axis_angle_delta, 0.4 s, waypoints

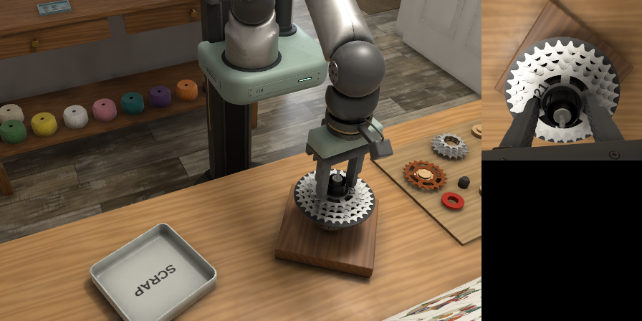R 645 -122 131, 0 0 -100, 4 -100 0, 50. Base. Camera 1123 -512 711, -68 30 -66, 41 91 0

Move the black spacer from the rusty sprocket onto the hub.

position: 0.0 0.0 -0.1; rotation: -0.41 0.23 0.88 0.4; gripper: 4.6
